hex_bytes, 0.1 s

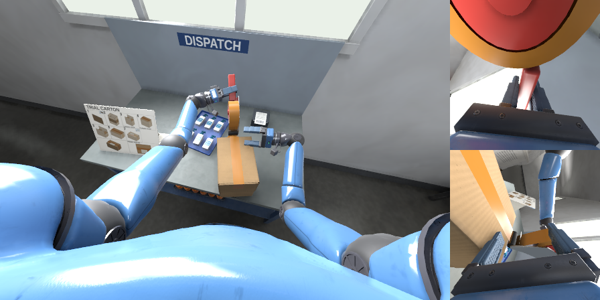R 106 586 449, -97 14 21, -13 -99 3, 92. L 48 483 671, 95 -17 26, -4 78 63, 26. Base. Camera 847, 0 84 54, 100 0 0

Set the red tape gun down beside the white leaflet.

8008008008008008000118357CB7F4800800800FFF800800800
